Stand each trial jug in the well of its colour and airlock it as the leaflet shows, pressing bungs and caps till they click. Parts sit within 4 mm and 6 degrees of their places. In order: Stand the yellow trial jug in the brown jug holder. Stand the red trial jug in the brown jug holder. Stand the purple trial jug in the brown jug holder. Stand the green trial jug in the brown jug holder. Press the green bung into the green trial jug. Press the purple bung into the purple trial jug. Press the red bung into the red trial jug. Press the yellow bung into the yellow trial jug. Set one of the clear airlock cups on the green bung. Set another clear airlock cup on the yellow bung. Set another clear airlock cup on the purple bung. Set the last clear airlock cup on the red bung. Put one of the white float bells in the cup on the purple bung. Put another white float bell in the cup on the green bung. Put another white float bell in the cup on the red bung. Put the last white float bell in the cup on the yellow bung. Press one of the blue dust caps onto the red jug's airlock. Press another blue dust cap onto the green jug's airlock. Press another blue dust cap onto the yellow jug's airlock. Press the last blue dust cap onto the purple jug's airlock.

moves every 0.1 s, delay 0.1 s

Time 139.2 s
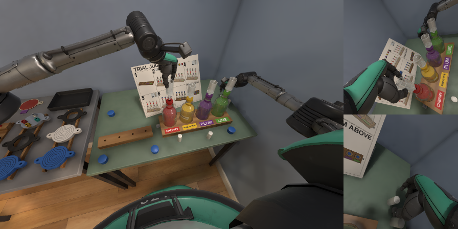C551 R588628403499600500493500600033t515514624i515580625m506543574r490540566l478539559e599560298 L499570350500600500456500410016t515475624i515434626m506455563r489457556l478458551e415533284 E486548

L500501500
L500503501
L500504502
L500504503
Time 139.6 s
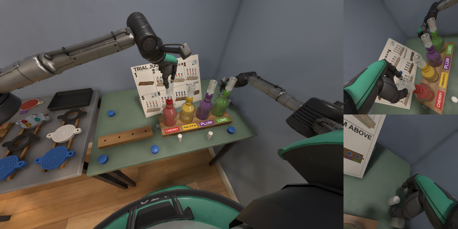C551 R588628403499600500493500600033t515514624i515580625m506543574r490540566l478539559e599560298 L499571350500600500456500410016t515475624i515434626m506455563r489457556l478458551e415534284 E486548

L499505502
L499506501
L500506500
L500505500
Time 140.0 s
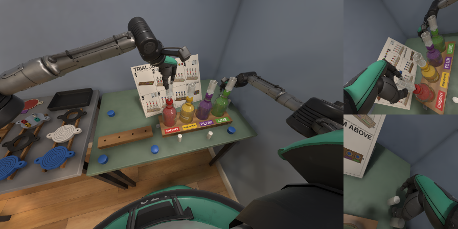C551 R588628403499600500493500600033t515514624i515580625m506543574r490540566l478539559e599560298 L499573351500600500456500410016t515475624i515434626m506455563r489457556l478458551e415535284 E486548

L500505500
L500505500
L500505499
L500505499
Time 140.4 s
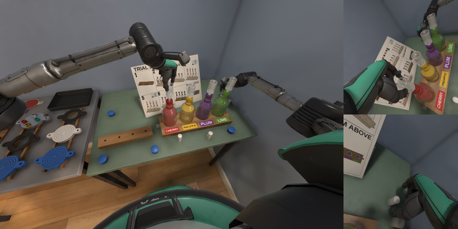C551 R588628403499600500493500600033t515514624i515580625m506543574r490540566l478539559e599560298 L499576351500600500456500410016t515475624i515434626m506455563r489457556l478458551e416536284 E486548

L500506500
L500506500
L500506500
L500506500
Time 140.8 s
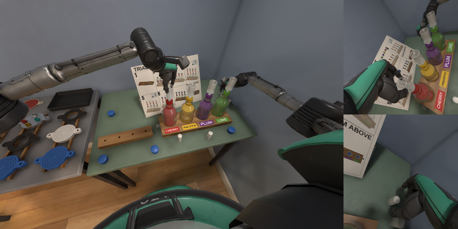C551 R588628403499600500493500600033t515514624i515580625m506543574r490540566l478539559e599560298 L499578351500600500456500410016t515475624i515434626m506455563r489457556l478458551e415537284 E486548

L500505500
L500499500
L500499500
hold
